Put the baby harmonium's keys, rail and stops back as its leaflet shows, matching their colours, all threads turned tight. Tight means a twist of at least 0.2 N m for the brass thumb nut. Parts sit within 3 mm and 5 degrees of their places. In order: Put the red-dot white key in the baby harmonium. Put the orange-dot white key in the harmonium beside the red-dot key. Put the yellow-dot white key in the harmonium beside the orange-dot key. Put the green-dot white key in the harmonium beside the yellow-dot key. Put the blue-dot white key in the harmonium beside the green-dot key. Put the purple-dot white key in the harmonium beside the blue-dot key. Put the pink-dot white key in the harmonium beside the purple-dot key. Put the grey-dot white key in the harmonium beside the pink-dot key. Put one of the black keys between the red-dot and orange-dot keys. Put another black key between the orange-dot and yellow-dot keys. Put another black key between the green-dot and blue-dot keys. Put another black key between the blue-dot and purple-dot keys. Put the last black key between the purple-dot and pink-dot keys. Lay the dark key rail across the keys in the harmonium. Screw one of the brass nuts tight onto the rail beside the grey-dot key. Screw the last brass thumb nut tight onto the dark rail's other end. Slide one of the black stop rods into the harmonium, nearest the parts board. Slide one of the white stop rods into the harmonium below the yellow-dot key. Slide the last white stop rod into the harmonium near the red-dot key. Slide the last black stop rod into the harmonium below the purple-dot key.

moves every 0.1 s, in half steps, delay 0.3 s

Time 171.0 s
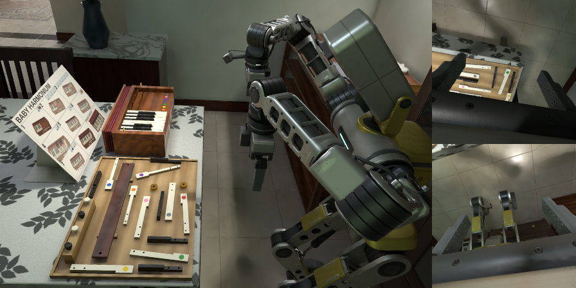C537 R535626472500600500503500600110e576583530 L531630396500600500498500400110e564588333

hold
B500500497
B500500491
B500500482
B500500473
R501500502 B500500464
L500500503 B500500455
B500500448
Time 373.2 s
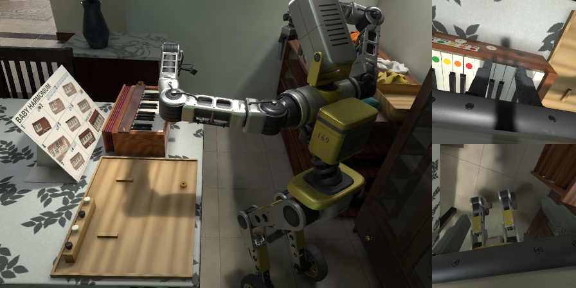C537 R587626577500600500584500554110e658583575 L467664527500600500515500401036e475623456

L513506436499422498500
L513506436500422500500
L513506436500422500500
L515508435500422500500
L513510436499422498500
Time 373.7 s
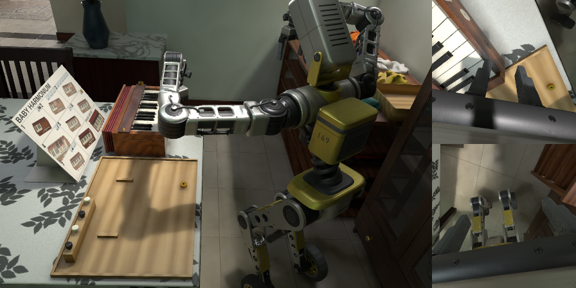C537 R587626578500600500584500554110e658583575 L470665509500600500579500438036e477625438

L513512436499422498500
L514512438500424500500
L514514438500424500500
L514516438500422500500e536512441
Re500504500 L513518439500422500500e540516443
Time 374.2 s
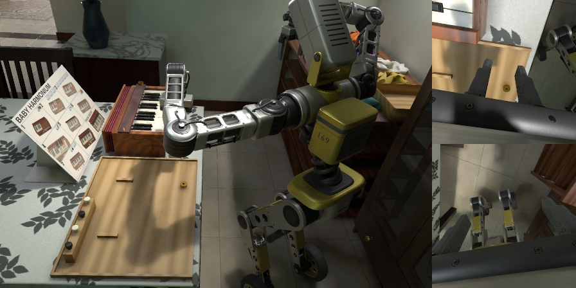C537 R587626578500600500584500554110e658583575 L474668493500600500600500501036e483627424

L513520439499422498500e544512445
L513522439499422498500e548510448
L513526439500424500500
L511532440500424500500
L513544439500424500500
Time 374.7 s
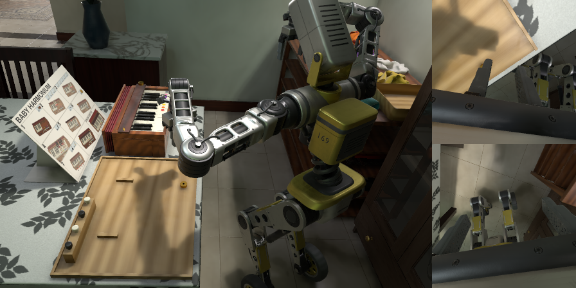C537 R587626577500600500584500554110e658583575 L478672475500600500572500569036e494630408

L513564439500430500500e568508453
L513580443500442500500e560508467
L509578464500464500500e536502481
L504566485500486500500e511498495
L499538496
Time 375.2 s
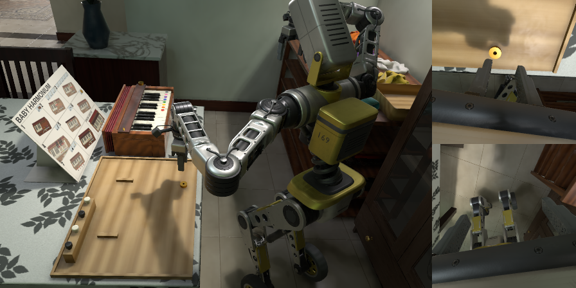C537 R587626577500600500584500553110e658583575 L482686459500600500511500599036e511632394

L499512498
hold
hold
hold
hold
L500498503
